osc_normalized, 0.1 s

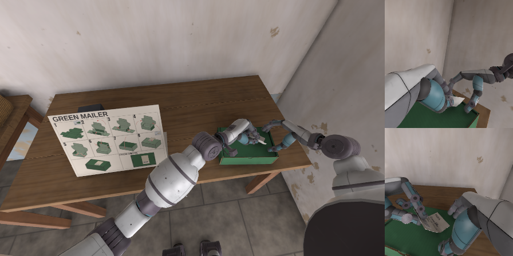R 451 -413 106, 16 51 -84, 99 -13 11, 80, tips 21 7 153, 29 108 155, 6 108 155. L 441 -332 145, -14 -77 -63, -81 45 -37, 0, tips 22 -49 153, 26 -63 155, 9 -54 80. Base. Camera 118 -10 743, 57 -8 -82, -14 -99 0

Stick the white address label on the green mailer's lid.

[0.000, 0.000, 0.000, 0.000, 0.000, 0.000, -0.36, 0.000, 0.000, 0.000, 0.000, 0.000, 0.000, 0.000, 0.000, 0.000, 0.010, -0.008, 0.010, 0.000, 0.000, 0.000, 1.00, 0.000, 0.000, 0.000, 0.000, 0.000, 0.000, 0.000, -0.009, -0.007, 0.000, 0.000, 0.000]
